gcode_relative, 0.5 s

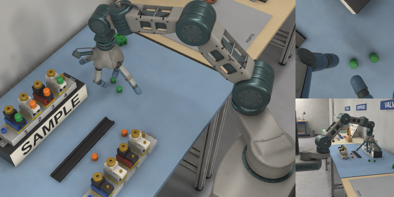R 646 32 97, -1 0 -100, 0 -100 0, 34, tips 0 -26 158, 124 0 139, 0 27 158, -124 0 138. Base. Camera -19 742 1149, 37 -52 -77, -82 -57 0

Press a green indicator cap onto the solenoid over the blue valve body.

G91 G1 X36.1 Y-55.4 Z-36.5 A0.5 B-0.1 C0.2 S29.2
M100 (thumb) 0.0 -1.1 1.1
M100 (index) -0.1 0.0 0.1
M100 (middle) 0.0 -2.0 1.0
M100 (ring) -0.6 0.0 -1.4
